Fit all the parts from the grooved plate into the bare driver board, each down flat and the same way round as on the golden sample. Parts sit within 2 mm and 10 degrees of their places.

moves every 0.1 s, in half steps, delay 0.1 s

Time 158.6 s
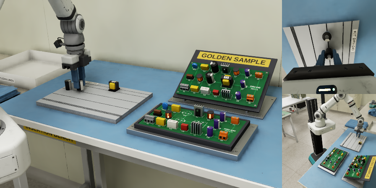C523 R436629580500600500551500586024e417500523

R541434471500534500500
R569448453500556500500
R586468438500572500500
R591482435498582499500
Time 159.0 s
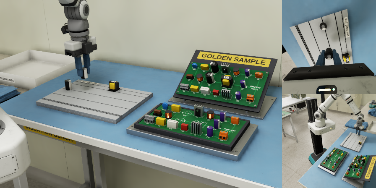C523 R445616575500600501571500571024e419492514

R594490435498588499500
R594492435500594500500
R594492435500598500500
R594492435498602499500
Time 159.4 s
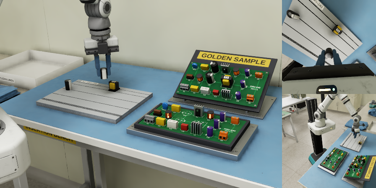C523 R465613561500600501599500514024e428489505

R594492435498604499500
R594494435498604499500
R594494435498604499500
R594492435498604499500
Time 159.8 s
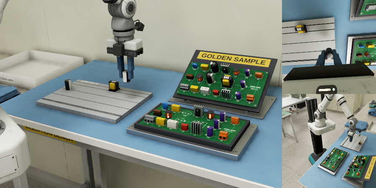C523 R485612547500600500581500441024e438490498

R592492433500602500500
R594492435500598500500
R594494435498592499500
R593498436498586499500
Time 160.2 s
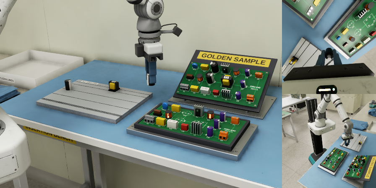C523 R505610533500600501518501402024e447492491

R590506436498578499500
R585518440498568499500
R561540457500550500500
R534554476501530498500
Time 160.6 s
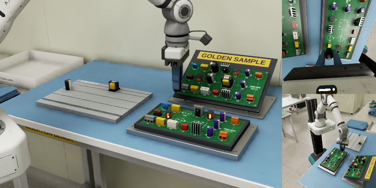C523 R525612519500600500460500408024e458499485

R512548492500514497500
R503530497
R500514500
hold
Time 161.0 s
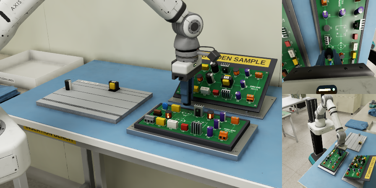C523 R529621516500600500447500415024e464504485

hold
hold
hold
R498506499
R498514499
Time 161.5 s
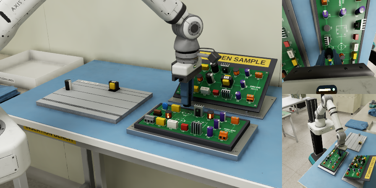C523 R529622516500600500448500415024e464505485

R500518500
R500518500
R500516500
R500512500
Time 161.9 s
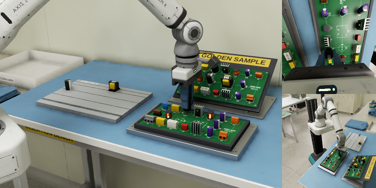C523 R529626516500600500448500415024e465507486

R500506500
R497504500
R498502499
hold
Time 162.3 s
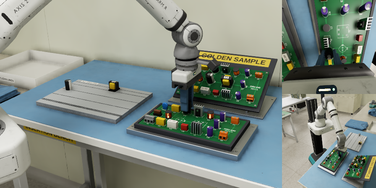C523 R529627516500600500448500415024e466508486

R500504500
R500508500
hold
hold
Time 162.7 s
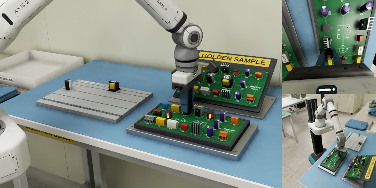C523 R529628516500600500448500415024e466508486

R500500500500500500510
hold
hold
hold
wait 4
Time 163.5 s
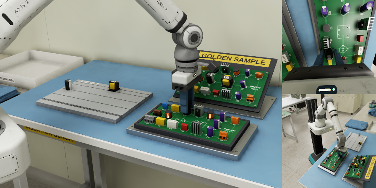C523 R529629516500600500448500415034e466508486

R500498500
R500488500
R499472502
R495450503
R485438509
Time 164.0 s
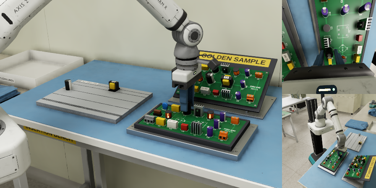C523 R529626516500600500448500415034e465507486

R457444527
R429462546
R414480559
R411494562
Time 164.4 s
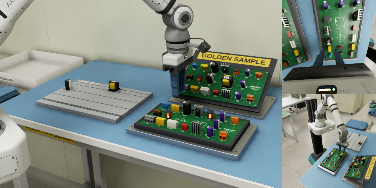C523 R521615522501600500448500415034e457498487

R410502564
R408504562
R407504561
R408504562
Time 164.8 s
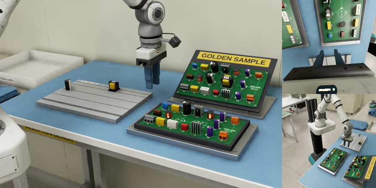C523 R501615535501600500448500415034e447493493

R408504562
R408504562
R408504562
R410504561
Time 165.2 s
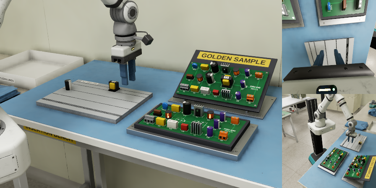C523 R482616548501600500448500415034e437491500

R411504562
R408504562500500500503
R408506562
R408504562
